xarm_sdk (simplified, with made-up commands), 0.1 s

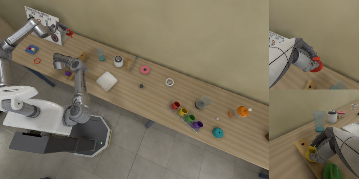R 702 115 87, 61 18 -77, 29 -96 0, 20, tips 16 32 134, 26 68 135, 7 69 135, -11 43 71. L 787 99 404, 30 -57 -76, -89 -46 0, 7, tips 17 -39 134, 26 -63 136, 6 -62 136, -11 -46 60. Base. Camera -32 -574 1365, 36 3 -93, 14 -99 2
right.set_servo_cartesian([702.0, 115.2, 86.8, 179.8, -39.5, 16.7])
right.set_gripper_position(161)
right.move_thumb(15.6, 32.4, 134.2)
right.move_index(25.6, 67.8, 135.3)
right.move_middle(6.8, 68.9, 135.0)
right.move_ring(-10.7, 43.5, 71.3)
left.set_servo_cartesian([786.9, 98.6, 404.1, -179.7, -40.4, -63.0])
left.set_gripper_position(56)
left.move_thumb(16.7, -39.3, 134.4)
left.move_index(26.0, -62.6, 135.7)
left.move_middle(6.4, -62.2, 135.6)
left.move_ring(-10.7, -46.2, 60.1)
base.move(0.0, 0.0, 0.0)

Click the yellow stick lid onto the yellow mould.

right.set_servo_cartesian([702.0, 115.2, 86.8, 179.9, -39.5, 16.8])
right.set_gripper_position(87)
right.move_thumb(16.6, 37.3, 134.2)
right.move_index(25.6, 62.9, 135.3)
right.move_middle(6.9, 65.0, 135.0)
right.move_ring(-10.7, 43.5, 71.5)
left.set_servo_cartesian([786.8, 98.6, 404.2, -179.6, -40.3, -63.0])
left.set_gripper_position(0)
left.move_thumb(18.7, -69.4, 120.6)
left.move_index(22.4, -47.5, 129.4)
left.move_middle(5.5, -45.4, 126.6)
left.move_ring(-10.6, -46.0, 60.4)
base.move(-0.2, -0.2, 0.0)
